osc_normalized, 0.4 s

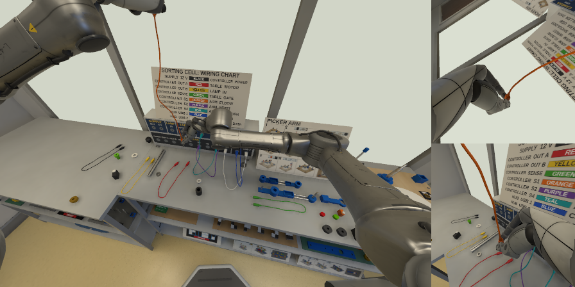R 628 132 1049, -19 59 -78, 94 33 2, 0, tips 17 40 134, 18 60 136, 7 47 72, -11 44 63. L 674 147 1494, 98 14 -14, -14 99 1, 0, tips 17 -40 135, 17 -61 136, 7 -49 68, -12 -47 60. Base. Camera 139 -2 1500, 72 -3 -70, -3 -100 0

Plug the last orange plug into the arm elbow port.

[0.046, -0.165, 0.133, -0.219, -0.298, 0.146, 1.00, 0.000, 0.005, -0.006, 0.000, 0.000, 0.000, 0.000, 0.007, -0.017, 0.000, 0.005, -0.018, 0.074, 0.003, -0.429, -0.044, 0.174, -0.105, 1.00, 0.000, 0.000, 0.000, 0.000, 0.000, 0.000, 0.000, 0.000, 0.000, 0.000, 0.000, 0.000, 0.000, 0.000, 0.000]
